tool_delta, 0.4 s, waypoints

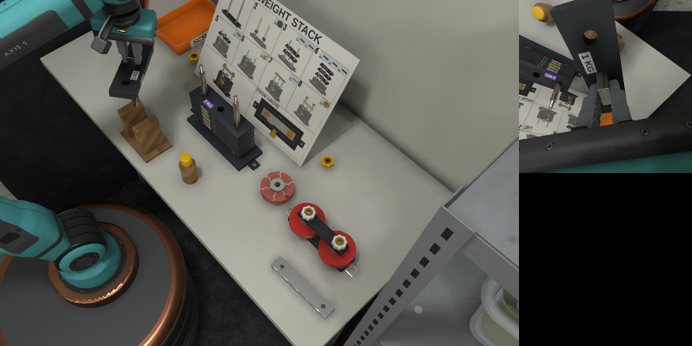R -261 707 708, -11 99 13, -99 -12 7, 14. Camera 1001, 0 85 52, 100 0 0

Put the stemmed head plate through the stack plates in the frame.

R493461488510506552486
